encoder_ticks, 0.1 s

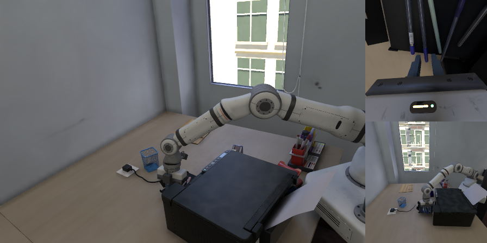R joints -65 65 58 12 54 102, 329 672 55, -13 12 -98, -68 -73 -1, 24. Torso joints 485. Base. Camera -523 786 785, 88 -19 -43, -26 -96 -9
1305,2783,2710,2182,2666,3205,24,485,0,0,2048

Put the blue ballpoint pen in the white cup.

1305,2786,2709,2183,2663,3204,24,485,0,0,2048
